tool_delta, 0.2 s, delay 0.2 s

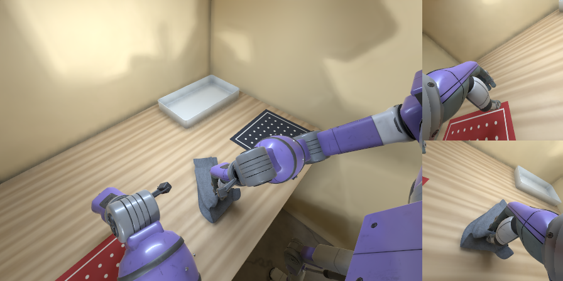R 35 532 284, 1 98 -18, -49 16 85, 3, tips 15 35 125, 21 53 126, 4 55 125, -13 48 122. L -233 511 217, -12 99 7, 84 14 -52, 35, tips 15 -21 124, 21 -72 126, 4 -71 125, -13 -73 121. Base. Camera 596, 1 72 69, 100 -2 0

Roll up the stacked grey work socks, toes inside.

R503540507521502525497t503523491i499486494m500493497r500499499 L500500500500500500499t500500500i500500500 B500500500
